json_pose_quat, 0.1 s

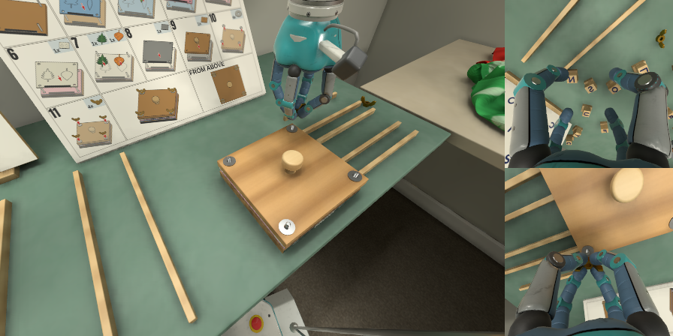R 391 -189 885, 0 0 -100, 76 65 0, 10, tips 0 -11 122, 11 0 123, 0 12 123, -13 0 122. L 294 343 930, 0 0 -100, -94 -35 0, 70, tips 0 42 123, 41 0 123, 0 -41 123, -41 0 123. Base. Head -20 50. Camera 149 -26 1075, 60 -22 -77, -34 -94 0
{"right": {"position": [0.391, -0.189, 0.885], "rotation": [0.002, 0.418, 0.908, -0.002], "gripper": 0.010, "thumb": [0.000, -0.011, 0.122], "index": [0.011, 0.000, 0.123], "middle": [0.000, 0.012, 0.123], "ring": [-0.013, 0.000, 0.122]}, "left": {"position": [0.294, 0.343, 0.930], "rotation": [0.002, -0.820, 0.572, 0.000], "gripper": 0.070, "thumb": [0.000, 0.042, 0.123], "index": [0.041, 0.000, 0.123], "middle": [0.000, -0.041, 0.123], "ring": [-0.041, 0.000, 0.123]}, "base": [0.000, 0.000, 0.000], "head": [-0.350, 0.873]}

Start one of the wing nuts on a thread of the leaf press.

{"right": {"position": [0.391, -0.189, 0.882], "rotation": [0.002, 0.419, 0.908, -0.002], "gripper": 0.000, "thumb": [0.000, -0.007, 0.119], "index": [0.004, -0.001, 0.119], "middle": [-0.001, 0.006, 0.120], "ring": [-0.005, -0.001, 0.118]}, "left": {"index": [0.042, 0.000, 0.123], "ring": [-0.042, 0.000, 0.123]}, "base": [0.000, 0.000, -0.001]}
